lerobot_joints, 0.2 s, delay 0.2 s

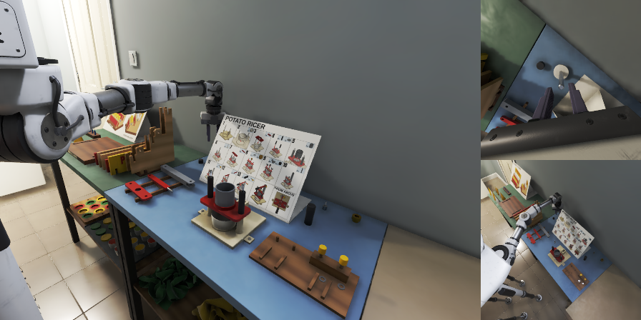R joints -26 92 92 42 -93 -90 -52, 935 64 138, 0 0 -100, 59 -81 0, 30. Torso joints 643. Base. Camera 66 -458 456, 85 37 -38, 42 -91 6
{"j1.pos": -26.1, "j2.pos": 92.4, "j3.pos": 92.1, "j4.pos": 41.6, "j5.pos": -93.2, "j6.pos": -90.3, "j7.pos": -51.8, "grip.pos": 27, "t1.pos": 643.1, "forward.pos": 0.0, "left.pos": 0.0, "turn_left.pos": 0.0}

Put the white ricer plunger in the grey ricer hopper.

{"j1.pos": -26.2, "j2.pos": 90.0, "j3.pos": 92.3, "j4.pos": 42.0, "j5.pos": -91.8, "j6.pos": -88.4, "j7.pos": -52.1, "grip.pos": 27, "t1.pos": 643.1, "forward.pos": 0.0, "left.pos": 0.0, "turn_left.pos": 0.0}
